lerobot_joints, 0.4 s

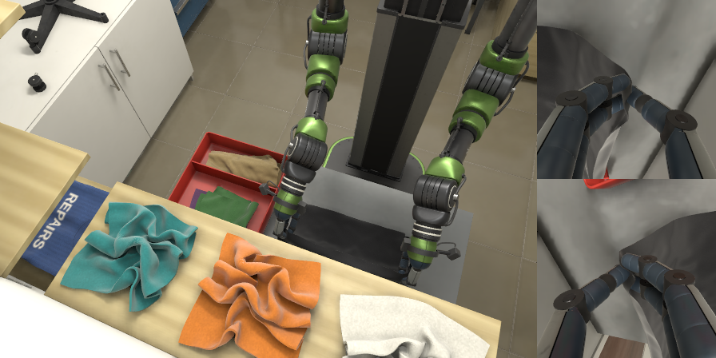R joints -11 4 91 -24 -39 -148, 628 -157 188, 34 0 -94, -93 16 -33, 0, tips 0 -6 146, 12 4 148, -12 4 148. L joints -10 4 89 -24 -37 -148, 629 163 179, 34 0 -94, 93 16 34, 0, tips 0 4 146, 12 -5 148, -12 -5 148. Torso joints 812. Base. Camera 970 21 1183, -42 -24 -88, -38 92 -8
{"right_j1.pos": -10.6, "right_j2.pos": 4.4, "right_j3.pos": 90.6, "right_j4.pos": -24.1, "right_j5.pos": -39.0, "right_j6.pos": -148.3, "right_grip.pos": 0, "right_thumb_x.pos": 0.0, "right_thumb_y.pos": -5.8, "right_thumb_z.pos": 146.3, "right_index_x.pos": 11.5, "right_index_y.pos": 3.5, "right_index_z.pos": 147.8, "right_middle_x.pos": -11.5, "right_middle_y.pos": 3.9, "right_middle_z.pos": 147.8, "left_j1.pos": -9.8, "left_j2.pos": 4.4, "left_j3.pos": 89.0, "left_j4.pos": -24.3, "left_j5.pos": -37.1, "left_j6.pos": -148.2, "left_grip.pos": 0, "left_thumb_x.pos": 0.0, "left_thumb_y.pos": 4.5, "left_thumb_z.pos": 146.5, "left_index_x.pos": 11.5, "left_index_y.pos": -5.2, "left_index_z.pos": 147.8, "left_middle_x.pos": -11.5, "left_middle_y.pos": -4.7, "left_middle_z.pos": 147.7, "t1.pos": 812.1, "forward.pos": 0.0, "left.pos": 0.0, "turn_left.pos": 0.0}

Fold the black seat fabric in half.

{"right_j1.pos": -10.4, "right_j2.pos": 5.3, "right_j3.pos": 92.9, "right_j4.pos": -22.5, "right_j5.pos": -41.9, "right_j6.pos": -150.3, "right_grip.pos": 0, "right_thumb_x.pos": 0.0, "right_thumb_y.pos": 5.3, "right_thumb_z.pos": 141.1, "right_index_x.pos": 11.5, "right_index_y.pos": -6.3, "right_index_z.pos": 143.5, "right_middle_x.pos": -11.5, "right_middle_y.pos": -6.7, "right_middle_z.pos": 143.0, "left_j1.pos": -9.6, "left_j2.pos": 5.0, "left_j3.pos": 91.5, "left_j4.pos": -22.6, "left_j5.pos": -39.9, "left_j6.pos": -150.5, "left_grip.pos": 0, "left_thumb_x.pos": 0.0, "left_thumb_y.pos": -7.6, "left_thumb_z.pos": 140.6, "left_index_x.pos": 11.5, "left_index_y.pos": 5.7, "left_index_z.pos": 142.7, "left_middle_x.pos": -11.5, "left_middle_y.pos": 5.5, "left_middle_z.pos": 142.9, "t1.pos": 812.1, "forward.pos": -0.2, "left.pos": 0.0, "turn_left.pos": 0.0}
